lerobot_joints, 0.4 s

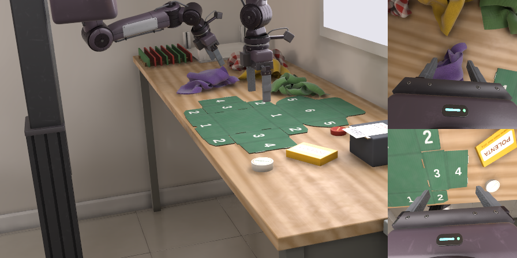R joints 87 54 -107 97 -71 -4 132, 470 -283 151, 0 0 -100, 0 -100 0, 110. L joints 1 17 12 97 -34 -70 32, 537 380 110, 43 17 -88, 15 -98 -12, 70. Torso joints 893. Base. Camera -52 -1795 585, 20 93 -31, 97 -24 -7
{"right_j1.pos": 87.4, "right_j2.pos": 54.3, "right_j3.pos": -107.0, "right_j4.pos": 96.9, "right_j5.pos": -71.1, "right_j6.pos": -3.8, "right_j7.pos": 132.2, "right_grip.pos": 100, "left_j1.pos": 1.2, "left_j2.pos": 17.3, "left_j3.pos": 12.3, "left_j4.pos": 96.7, "left_j5.pos": -33.5, "left_j6.pos": -70.4, "left_j7.pos": 32.5, "left_grip.pos": 63, "t1.pos": 893.3, "forward.pos": 0.0, "left.pos": 0.0, "turn_left.pos": 0.0}

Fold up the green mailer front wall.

{"right_j1.pos": 87.2, "right_j2.pos": 55.4, "right_j3.pos": -106.8, "right_j4.pos": 99.2, "right_j5.pos": -69.7, "right_j6.pos": -3.8, "right_j7.pos": 128.6, "right_grip.pos": 100, "left_j1.pos": 1.2, "left_j2.pos": 16.9, "left_j3.pos": 11.5, "left_j4.pos": 97.2, "left_j5.pos": -34.0, "left_j6.pos": -68.8, "left_j7.pos": 31.8, "left_grip.pos": 61, "t1.pos": 893.3, "forward.pos": 0.0, "left.pos": 0.0, "turn_left.pos": 0.0}
